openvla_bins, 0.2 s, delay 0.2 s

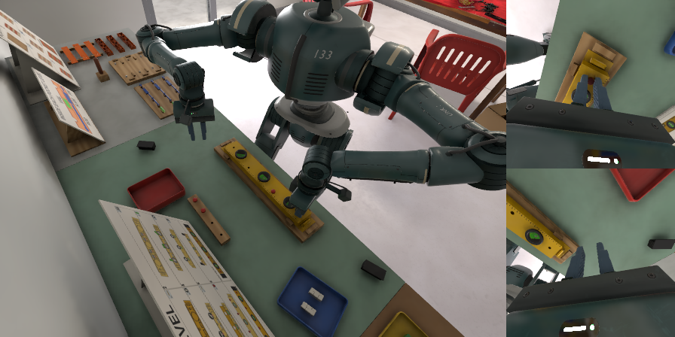R -171 -103 843, -4 64 77, -99 10 -13, 23. L 134 118 756, -5 63 78, -59 61 -53, 12. Base. Camera 707, 5 -63 -77

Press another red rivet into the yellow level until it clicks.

128 128 128 128 128 128 54 128 128 128 128 128 128 63 128 128 128
